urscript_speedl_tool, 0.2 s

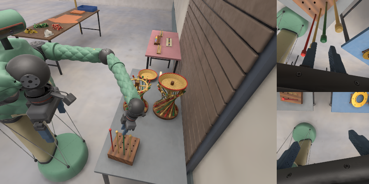R -258 422 301, 0 100 0, 8 0 -100, 110. L -47 752 501, -32 94 -9, 26 0 -97, 28. Base. Camera 1868, 4 66 75, 100 -5 0

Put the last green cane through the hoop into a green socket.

speedl(in_tool([-0.002, -0.002, -0.001, 0.00, 0.00, 0.00]), a=5) # right
rq_move(0) # right
speedl(in_tool([0.000, -0.002, -0.001, 0.00, 0.00, 0.00]), a=5) # left
rq_move(190) # left
set_base([0.000, 0.000, 0.00])
